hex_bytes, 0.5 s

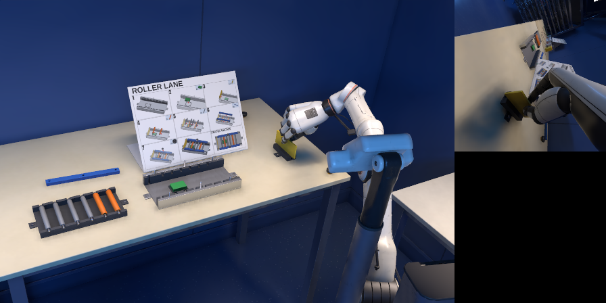R 295 988 1610, -33 84 44, -88 -10 -46, 0, tips 22 54 176, 24 76 178, 9 62 92, -14 59 82, -31 59 74. Base. Camera 1054, 4 55 84, 100 -7 0

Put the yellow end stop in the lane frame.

683A4955C800800800FF980080080080080080080181E7E87F38177F57FE8067EE800800800
